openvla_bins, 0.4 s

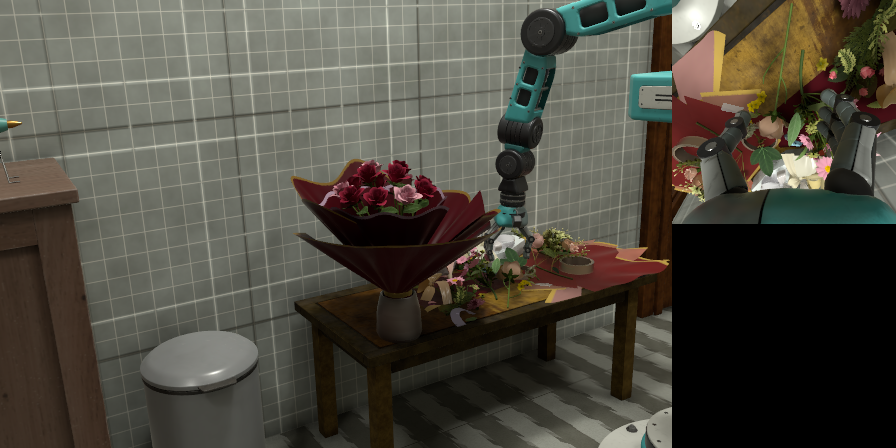R 426 72 1596, 0 96 27, -100 -1 4, 72, tips 0 -44 122, 19 43 123, 0 43 124, -19 43 123. Camera 604, -6 -97 -25

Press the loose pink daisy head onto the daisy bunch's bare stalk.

130 126 133 127 108 121 186 128 130 128 128 128 128 128 128 128 128 127 128
